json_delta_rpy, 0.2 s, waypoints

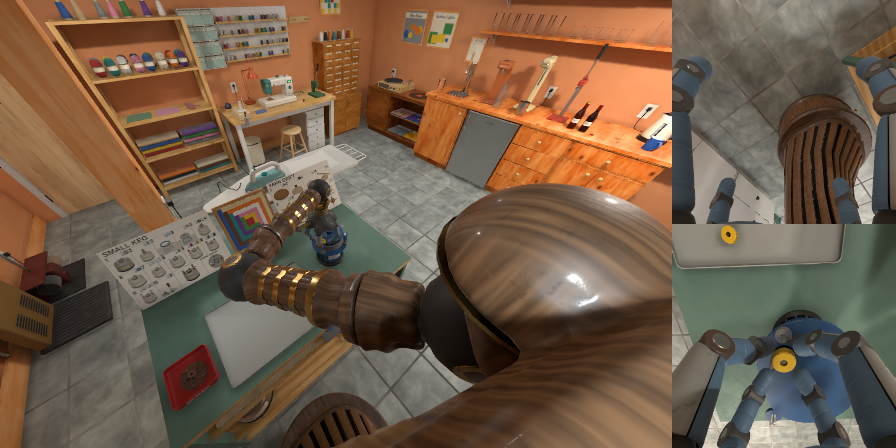R 662 -384 1010, 0 -1 -100, 72 -70 0, 37, tips 0 -28 179, 28 0 179, 0 29 179, -29 0 179. L 50 564 866, 0 0 -100, 97 23 0, 195, tips 0 110 179, 110 0 179, 0 -110 179, -110 0 179. Base. Head -36 46. Camera 99 -46 1791, 56 -41 -72, -59 -81 0

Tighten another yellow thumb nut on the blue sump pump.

{"right": {"position": {"x": 0.6, "y": 0.3, "z": -0.4}, "rotation": {"roll": 0.3, "pitch": -0.3, "yaw": 24.5}, "index": {"index_x": 0.1, "index_y": 0.0, "index_z": 0.1}, "middle": {"middle_x": -0.1, "middle_y": -0.1, "middle_z": 0.0}, "ring": {"ring_x": 0.1, "ring_y": 0.0, "ring_z": 0.0}}, "left": {"position": {"x": 0.0, "y": -0.1, "z": 0.3}}}
